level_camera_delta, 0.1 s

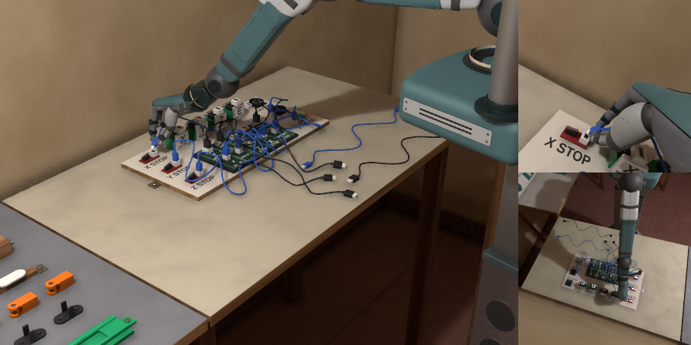R -247 808 1617, -35 93 -6, -71 -22 67, 1, tips 15 35 125, 16 57 127, 7 45 65. Base. Camera 867, 0 49 87, 100 1 0

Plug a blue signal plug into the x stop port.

R500506502500500500499t502511497i501490497m500500500 B500500500
